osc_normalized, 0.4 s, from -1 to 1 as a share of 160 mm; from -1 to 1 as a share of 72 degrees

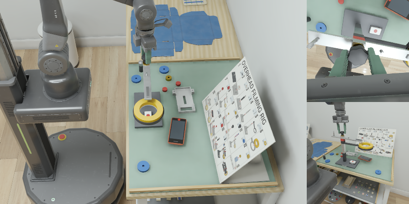R 424 -24 301, 0 0 -100, 31 -95 0, 36. Base. Camera 411 -1125 1285, 2 66 -75, 100 -4 -1

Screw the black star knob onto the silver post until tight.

[0.000, 0.000, 0.000, 0.000, 0.002, -0.006, 0.07, 0.000, 0.000, 0.000]
